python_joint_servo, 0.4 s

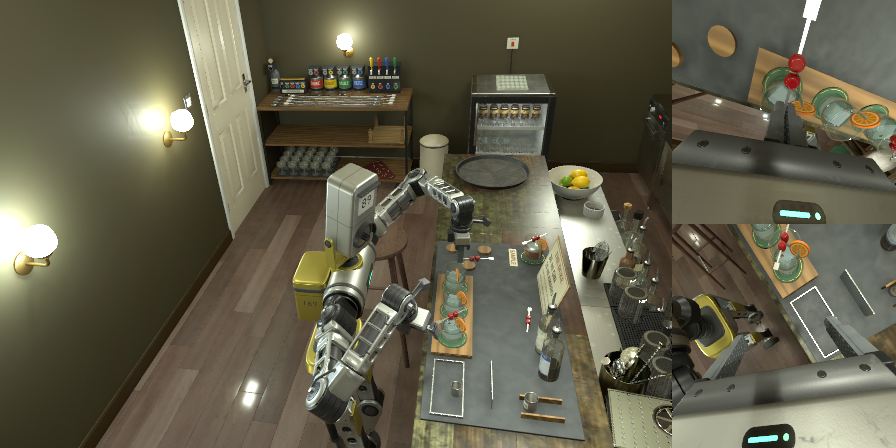R joints 129 83 -81 127 134 -93 -11, 276 -232 222, 18 47 -87, 93 -36 0, 110. L joints 122 48 -99 108 115 -98 67, 389 193 151, 0 0 -100, 11 -99 0, 3. Torso joints 479. Base. Camera 361 -1300 1249, -22 82 -54, 98 20 -8
right.servo_j([2.246, 1.446, -1.411, 2.213, 2.331, -1.631, -0.197])
right.gripper.move(0.110)
left.servo_j([2.138, 0.835, -1.722, 1.886, 2.009, -1.715, 1.165])
left.gripper.move(0.003)
torso.move(0.479)
base.move(0.000, 0.000, 0.000)

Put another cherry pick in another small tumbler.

right.servo_j([2.246, 1.445, -1.412, 2.213, 2.330, -1.631, -0.197])
left.servo_j([2.206, 0.907, -1.665, 2.097, 2.118, -1.726, 1.409])
left.gripper.move(0.004)
